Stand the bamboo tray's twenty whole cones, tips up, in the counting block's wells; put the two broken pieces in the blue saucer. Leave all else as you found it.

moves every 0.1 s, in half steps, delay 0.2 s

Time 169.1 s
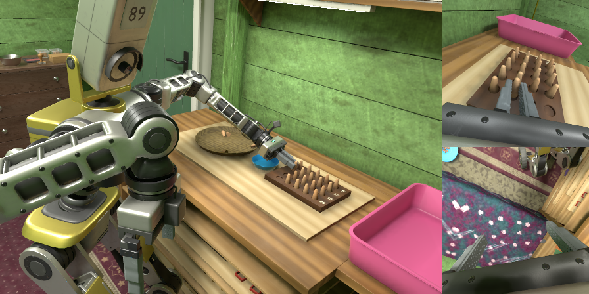C526 R480601349500600500523500597110e417569323 L577649519573534440437500422014e478592571

L501506498500500500511
hold
hold
hold
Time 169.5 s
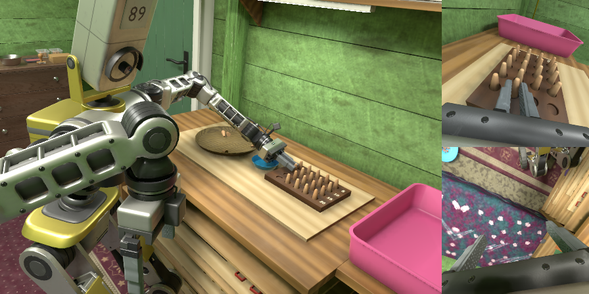C526 R480601349500600500523500597110e417569323 L577650519573534441437499422025e479593571

hold
hold
L486492509
L473484522
L466480536498498506500
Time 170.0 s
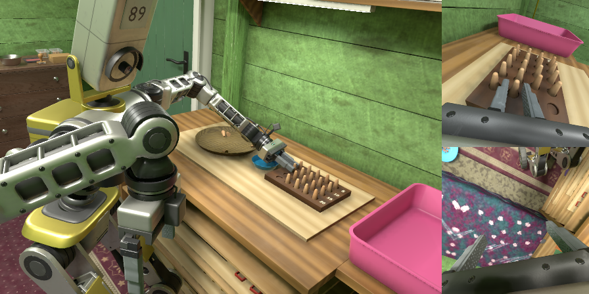C526 R480601349500600500523500597110e417569323 L576649519573534440437500422025e477592571

L463478542494498510500
L466482542490496518500
L470488540486492525500
L473492543482490530500
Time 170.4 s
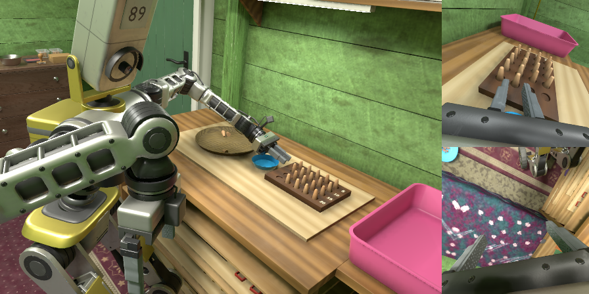C526 R480601349500600500523500597110e417569323 L568645528572537441439492421025e467591575

L469494547481488534500
L467494553479484540500e466492505
L463496558476482546500e466492505
L462496562474478551500e470492503
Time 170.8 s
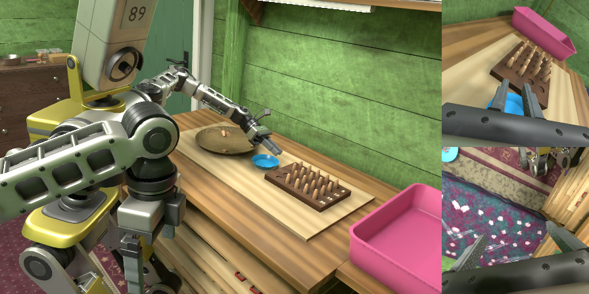C526 R480601349500600500523500597110e417569323 L562644538567546441451467419025e459589576

L456498565471472557500e477484499
L455500570472466563500e482480500
L453502573473462564500
L453502573475458566500
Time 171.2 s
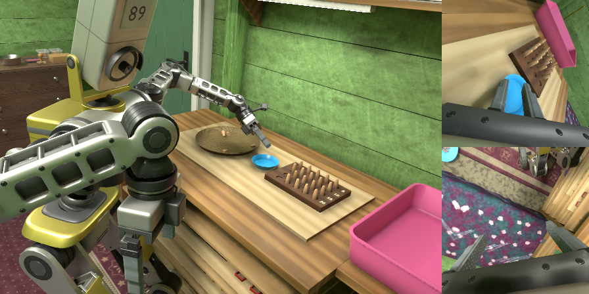C526 R480601349500600500523500597110e417569323 L551643554555562444493436423025e454586577

L451500574476454567500
L451502574479452567500
L450502576482448566500
L451502577486446565500
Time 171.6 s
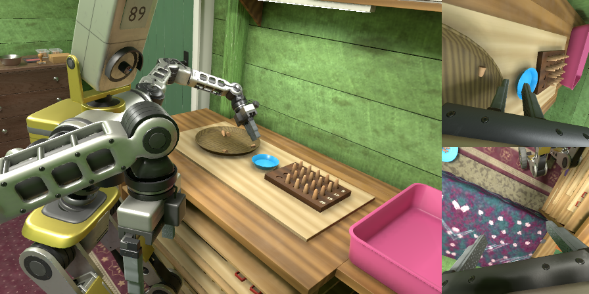C526 R480601349500600500523500597110e417569323 L541643570540576449549435442025e453582577

L450502579490444563500
L449502580494442561500
L446502583498438560500
L440504591501436557500
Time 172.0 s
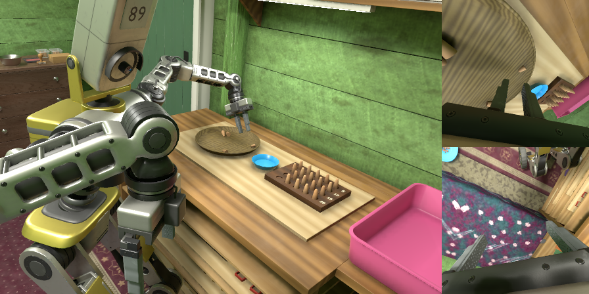C526 R480601349500600500523500597110e417569323 L530644587522587457591466476025e456581576

L438508592502440552500
L450514576504456538500
L465518552504474522500
L480520525502488510500
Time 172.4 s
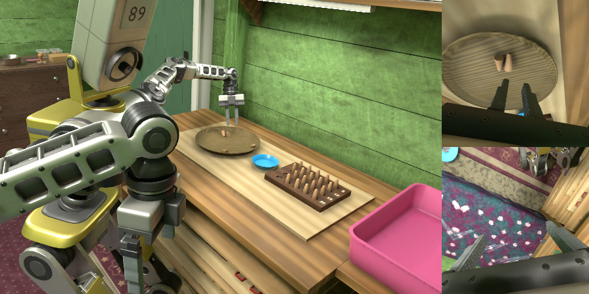C526 R480601349500600500523500597110e417569323 L519645603508593463599496511025e462583576

L491520508
L500514500
hold
L501500498
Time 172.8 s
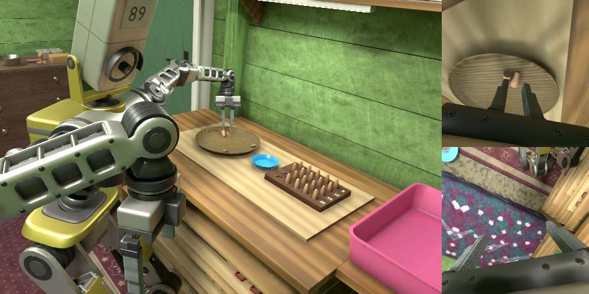C526 R480601349500600500523500597110e417569323 L517649606506593464599500516025e463584576

hold
hold
L497514519
L495526533
L497528521
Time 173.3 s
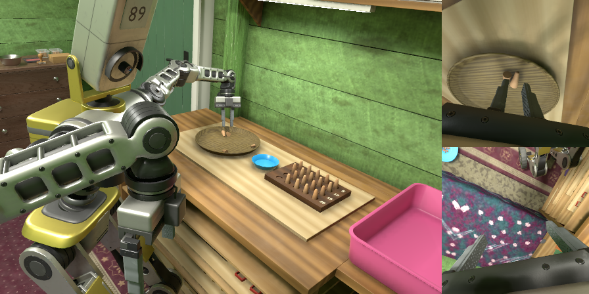C526 R480601349500600500523500597110e417569323 L517649607506593465599500516025e465586575

L500522503
L500520494
L502518491
L503512487
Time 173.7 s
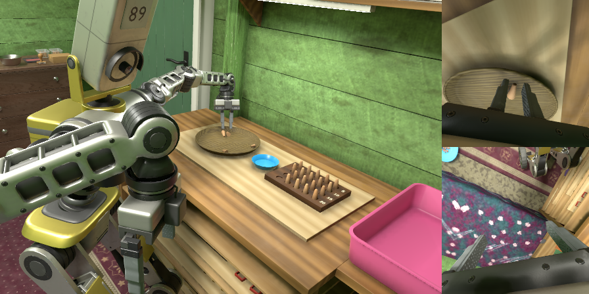C526 R480601349500600500523500597110e417569323 L516655610506593464599500516025e468589574

L503504481
L503500479
L503500481
L503500484
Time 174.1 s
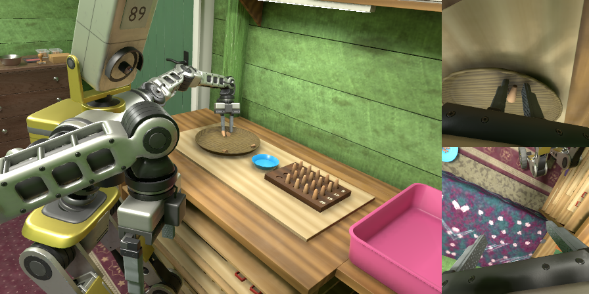C526 R480601349500600500523500597110e417569323 L517656607506593465599500516025e466587575

L502500486
L501500490
hold
hold
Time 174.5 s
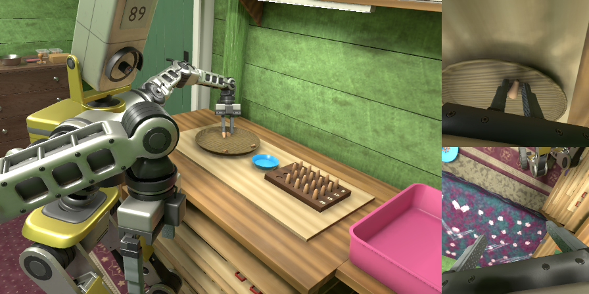C526 R480601349500600500523500597110e417569323 L517656603506593465599500516025e464584575

L502500501500500500485
hold
L500500500
hold
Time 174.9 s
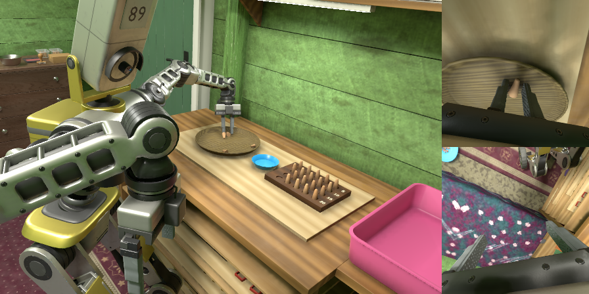C526 R480601349500600500523500597110e417569323 L517656603506593465599500516015e464585575

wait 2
L500484500
L504466495500502500500
L514452478496518489500e483490504
L525448456493536478500e480490504
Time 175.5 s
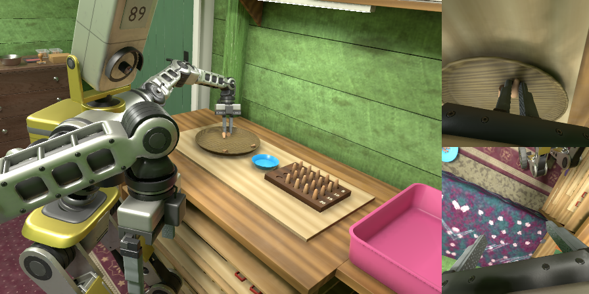C526 R480601349500600500523500597110e417569323 L517654603506593465599500516015e463583576

L537460434489552467500e482492503
L545476418487562460500e489500501
L551486414488566453500
L548492417491564450500
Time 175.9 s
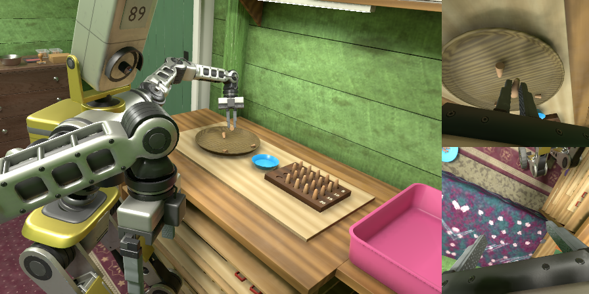C526 R480601349500600500523500597110e417569323 L524645592511590457597482487014e459582576

L546496420492562445500
L544498422493562444500
L542498425496560441500
L542498428497556439500
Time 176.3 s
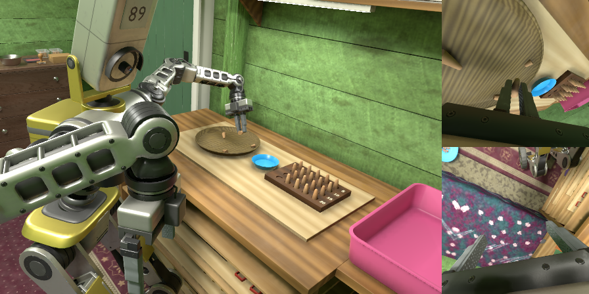C526 R480601349500600500523500597110e417569323 L534644575520580444568447449014e459583576

L542498428499554438500
L542500428501552435500
L542500428503550433500
L542498428504546432500
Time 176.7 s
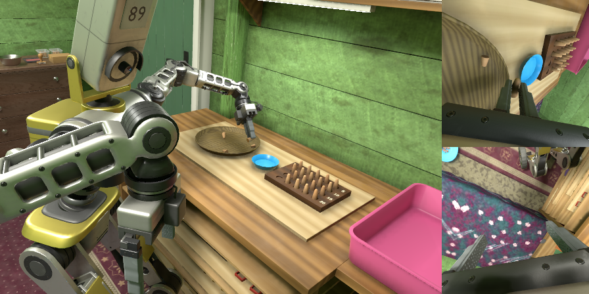C526 R480601349500600500523500597110e417569323 L544643557529567431505427432014e462586576

L543498426505544430500
L542498425506540429500
L543500423509536428500
L544500422509532428500
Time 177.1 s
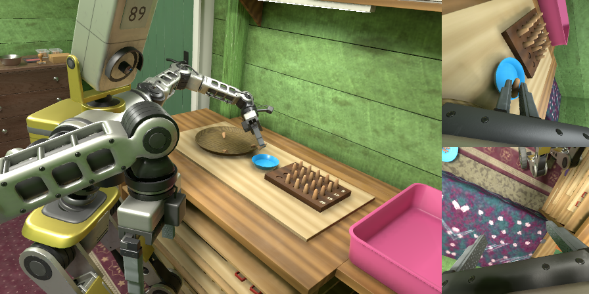C526 R480601349500600500523500597110e417569323 L552643543535555424455438435014e466588575

L546502420508530430500
L547502419509526431500
L544506425510520443500
L537510434507514458500
